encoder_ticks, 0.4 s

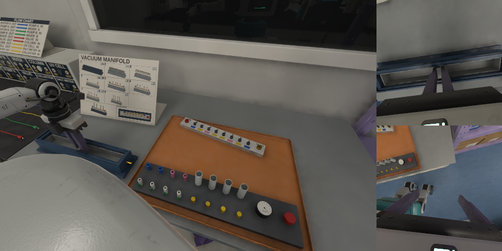R joints 4 133 28 108 -39 100 -148, 307 -316 405, 0 0 -100, 0 -100 0, 128. L joints 103 122 -109 101 -98 83 3, 180 632 41, 0 0 -100, 38 -93 0, 13. Torso joints 354. Base. Head 40 42. Camera 134 53 530, 57 48 -67, 64 -77 0
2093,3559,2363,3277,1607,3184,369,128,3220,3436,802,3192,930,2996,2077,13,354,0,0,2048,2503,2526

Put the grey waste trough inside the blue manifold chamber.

2094,3559,2363,3277,1607,3185,369,128,3220,3437,801,3193,930,2994,2077,26,354,0,0,2048,2502,2526
